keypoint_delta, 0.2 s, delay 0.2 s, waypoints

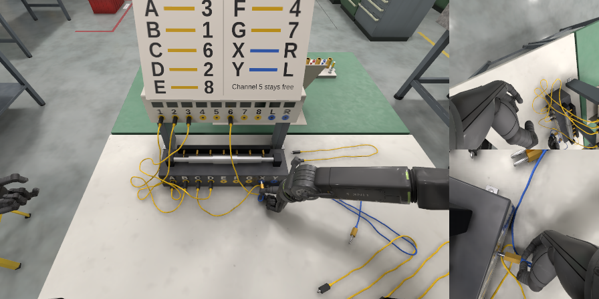R 120 643 302, -78 53 33, 48 85 -22, 0, tips 13 31 90, 16 45 92, 6 38 53, -8 37 47, -18 35 42. L -441 438 230, 92 16 36, 18 -98 0, 23, tips 14 -15 91, 14 -64 92, 6 -37 62, -8 -34 55, -18 -33 50. Base. Head 0 53. Camera 677, 0 80 61, 100 0 0

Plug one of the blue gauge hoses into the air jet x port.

R500499521500500499500500500t504512494i503488493m500500500r500499500l501499501 L500500500500496501499505500t500501501i500500500m500500500r500500499l500500500 B500500500
